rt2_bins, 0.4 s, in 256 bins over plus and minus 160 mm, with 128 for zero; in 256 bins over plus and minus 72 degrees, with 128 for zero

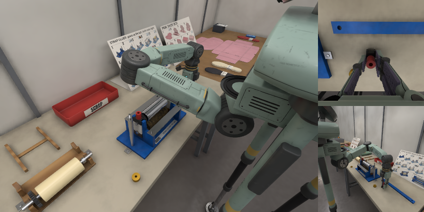R 514 -270 831, 0 0 -100, -1 -100 0, 23. Base. Camera 195 463 1385, 44 -62 -65, -81 -59 3

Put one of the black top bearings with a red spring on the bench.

0 128 128 128 128 128 128 173 128 128 128
